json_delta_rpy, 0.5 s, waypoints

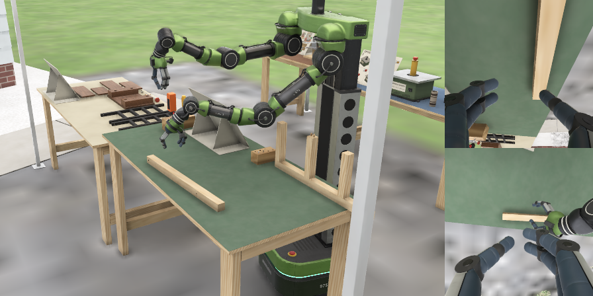R 795 -98 1194, -3 15 -99, -50 85 15, 12, tips 0 -15 146, 12 14 147, -12 14 146. L 771 15 932, 5 -36 -93, 98 19 -3, 60, tips 0 39 145, 12 -38 147, -12 -38 147. Base. Camera 1181 2182 1815, -27 -88 -38, -96 29 0

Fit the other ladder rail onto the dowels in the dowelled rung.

{"right": {"position": {"x": -0.6, "y": 1.7, "z": 0.3}, "thumb": {"thumb_x": 0.0, "thumb_y": -0.1, "thumb_z": 0.1}, "index": {"index_x": 0.0, "index_y": 0.6, "index_z": 0.1}, "middle": {"middle_x": 0.0, "middle_y": 0.1, "middle_z": 0.0}}, "left": {"position": {"x": -6.8, "y": 174.5, "z": -48.1}, "rotation": {"roll": 21.0, "pitch": 2.8, "yaw": 8.2}, "thumb": {"thumb_x": 0.0, "thumb_y": 0.3, "thumb_z": 0.1}, "index": {"index_x": 0.0, "index_y": -0.3, "index_z": 0.0}, "middle": {"middle_x": 0.0, "middle_y": -0.3, "middle_z": 0.0}}, "base": {"forward": 0.1, "left": 0.0, "turn_left": 0.0}}
